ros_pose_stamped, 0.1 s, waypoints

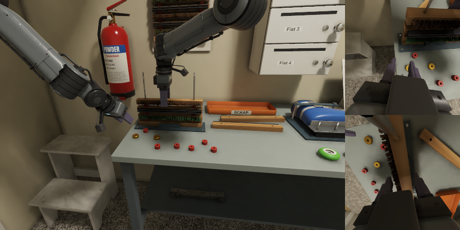R 225 3 130, 0 1 -100, 100 0 0, 58. L 121 157 83, 65 -17 -74, -25 -97 0, 36. Base. Camera -514 -140 402, 90 14 -41, 14 -99 -3
right_pose: {position: {x: 0.2246, y: 0.0034, z: 0.1297}, orientation: {x: -0.706, y: -0.708, z: -0.002, w: 0.003}}
right_gripper: {position: 0.0577}
left_pose: {position: {x: 0.1211, y: 0.1566, z: 0.0832}, orientation: {x: 0.926, y: -0.119, z: 0.355, w: 0.047}}
left_gripper: {position: 0.0358}
base: {forward: 0.0000, left: 0.0000, turn_left: 0.000}

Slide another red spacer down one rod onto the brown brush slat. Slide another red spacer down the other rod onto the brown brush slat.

right_pose: {position: {x: 0.2185, y: 0.0003, z: 0.1537}, orientation: {x: -0.706, y: -0.708, z: -0.002, w: 0.002}}
right_gripper: {position: 0.0357}
left_pose: {position: {x: 0.1043, y: 0.1274, z: 0.0772}, orientation: {x: 0.926, y: -0.119, z: 0.356, w: 0.046}}
base: {forward: 0.0003, left: -0.0001, turn_left: 0.000}
